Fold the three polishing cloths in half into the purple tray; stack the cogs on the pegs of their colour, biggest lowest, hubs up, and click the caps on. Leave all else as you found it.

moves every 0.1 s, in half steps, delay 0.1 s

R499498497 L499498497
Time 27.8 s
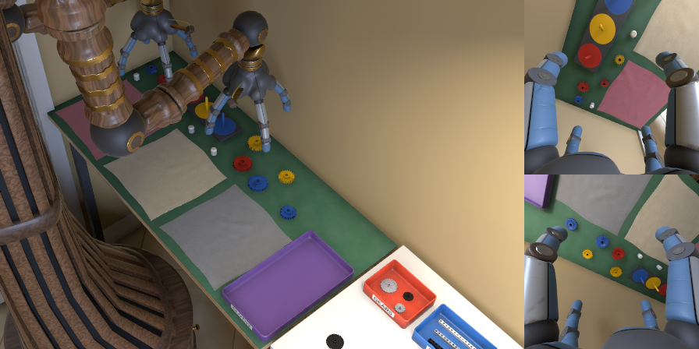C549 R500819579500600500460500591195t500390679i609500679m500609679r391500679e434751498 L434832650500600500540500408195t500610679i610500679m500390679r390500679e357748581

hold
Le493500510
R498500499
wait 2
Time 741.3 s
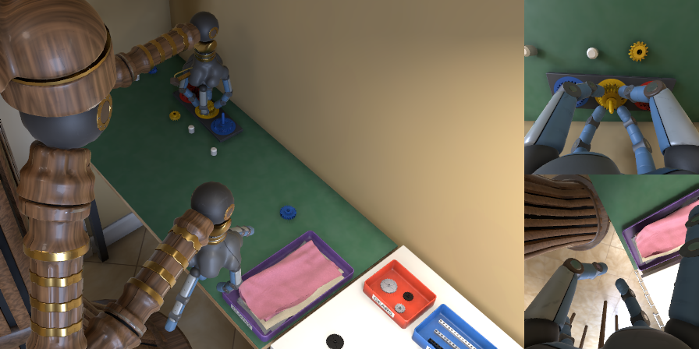C549 R481829462497600504583505445028t500476679i646500657m500524679r354500658e425767373 L469866643500600500400500508042t500531678i532500679m500469679r470500679e397781569

Li506500500m500493500r493500500
hold
Lt500502500
hold
hold
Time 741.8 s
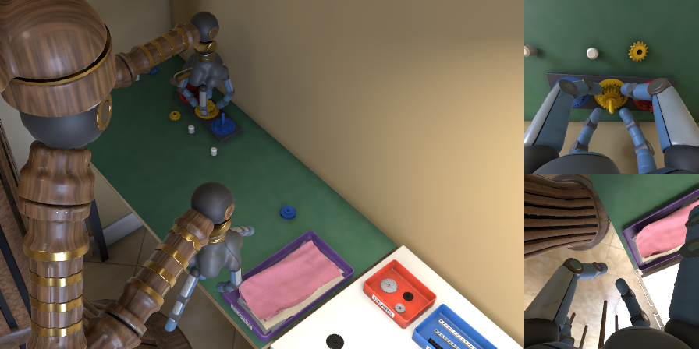C549 R481829462497600504583505445028t500476679i646500657m500524679r354500658e425767373 L469866643500600500400500508055t500537678i538500679m500462679r463500679e397781569

L498496499
L498484499
L498468499
L498454499
L495448497t500498500i497500500m500503500r502500500
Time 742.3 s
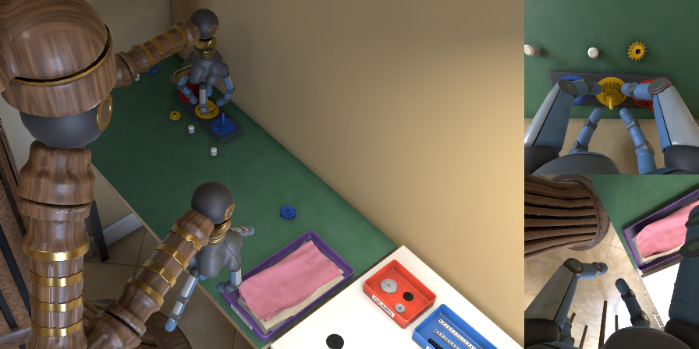C549 R481829462497600504583505445028t500476679i646500657m500524679r354500658e425767373 L469863643500600500400500508055t500537678i538500679m500462679r463500679e397781569

L485454495t500496500i495500500m500505500r504500500
L472466493r504500500
L458480491t500499500i497500499m500502499r502500499
L448494488498500499500t500496498i493500497m500507497r507500497
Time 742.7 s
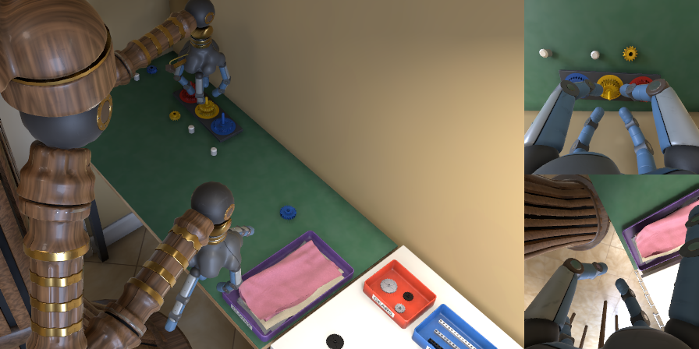C549 R481829462497600504583505445028t500476679i646500657m500524679r354500658e425767373 L466853643500600501400500508048t500534678i534500679m500466679r466500679e395782565

L444502487t500501500i498500500m500501500r501500500
L443508486t500497499i494500498m500506498r505500498
L446520487t500494498i491500496m500509496r508500497
L453530491t500492497i488500495m500512495r512500495
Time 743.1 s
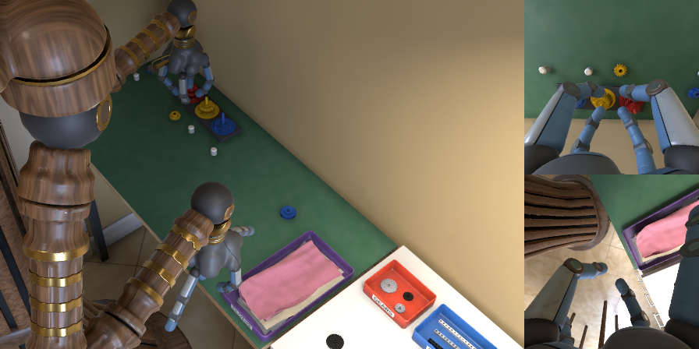C549 R481829462497600504583505445028t500476679i646500657m500524679r354500658e425767373 L454853640501600500400501508043t500533678i530500678m500470678r469500677e392784556

L461540493t500502502i506500503m500494503r495500503
L469546494
L481546498
L490542497t500502501
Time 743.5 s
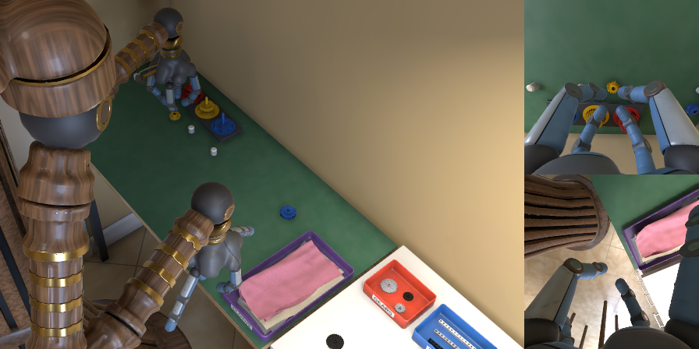C549 R481829462497600504583505445028t500476679i646500657m500524679r354500658e425767373 L445862638501600499400501508040t500531678i528500678m500471677r471500677e391784550

L496532498
L498522499
L498516499
L498512499
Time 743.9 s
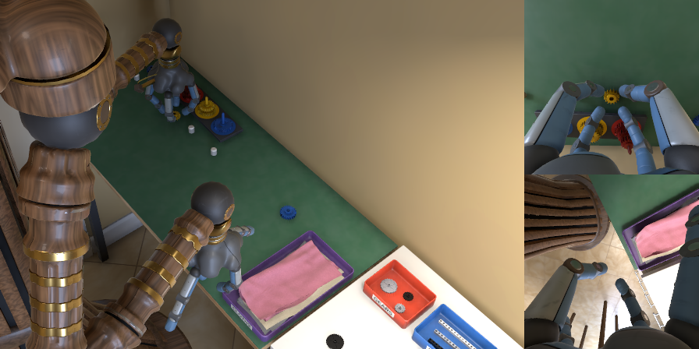C549 R481829462497600504583505445028t500476679i646500657m500524679r354500658e425767373 L444870638500600499400500508045t500532679i532500679m500468679r468500679e391784550

L498510499
L500508500
L500504500
L498502499
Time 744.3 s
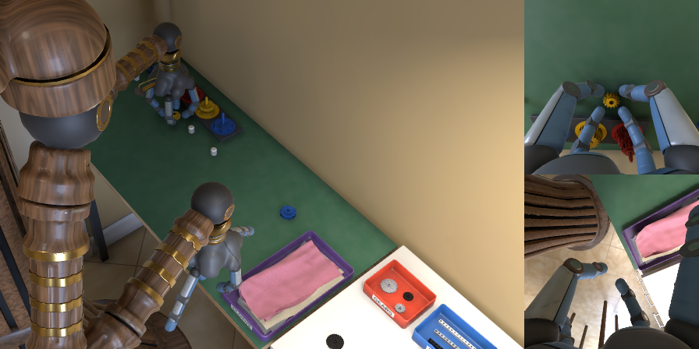C549 R481829462497600504583505445028t500476679i646500657m500524679r354500658e425767373 L444872638500600500400500508045t500532679i532500679m500468679r468500679e391784551

L498502499
hold
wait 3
Lt500495500i495500500m500505500r505500500
hold
